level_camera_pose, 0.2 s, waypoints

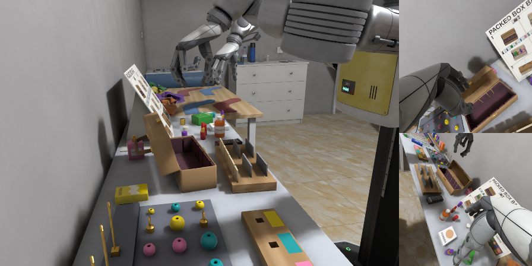R 105 150 1151, 0 100 0, -73 0 -69, 104, tips 9 -10 133, 25 112 135, 7 113 135, -11 113 131. L -18 98 748, -1 100 0, 99 1 12, 36, tips 14 -24 134, 26 -76 135, 6 -76 135, -11 -43 72. Base. Camera 354, -1 31 95, 100 3 0
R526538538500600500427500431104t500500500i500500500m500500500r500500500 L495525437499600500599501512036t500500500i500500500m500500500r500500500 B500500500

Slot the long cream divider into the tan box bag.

R527538538500600500427500431104 L499529437500600500599500512020t501491500i500508500m500507500
